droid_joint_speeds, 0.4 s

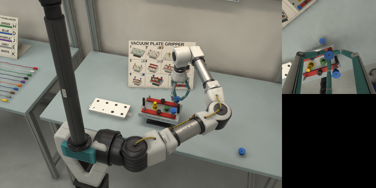R joints 95 48 -78 82 -92 103 -8, 592 -257 147, 0 0 -100, -76 -65 1, 28, tips 0 -20 198, 17 10 199, -18 11 199. Torso joints 315. Base. Camera -538 -441 1246, 69 24 -68, 31 -95 -2

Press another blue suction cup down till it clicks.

[0.06, 0.00, 0.02, -0.02, 0.03, 0.07, -0.02, 0.82, 0.000, -0.019, 0.001, 0.019, 0.010, 0.003, -0.019, 0.012, 0.003, 0.000, 0.000, 0.000, 0.000]
